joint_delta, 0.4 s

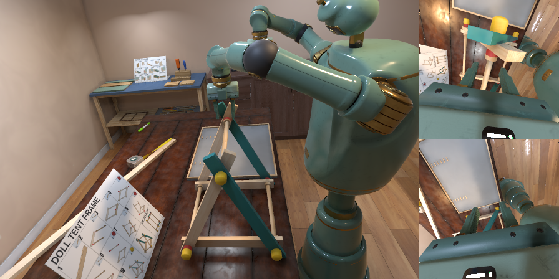R joints 155 81 -123 122 -122 144 80, 286 -385 483, 0 0 -100, -100 7 0, 46. L joints 119 -1 -112 76 -83 92 -50, 437 -47 401, 0 0 -100, -100 -1 0, 48. Torso joints 546. Base. Camera 338 909 825, 16 -86 -48, -99 -11 -12

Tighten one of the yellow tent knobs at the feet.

R490491501491509485507500 L495496497486500503488500 B453499500
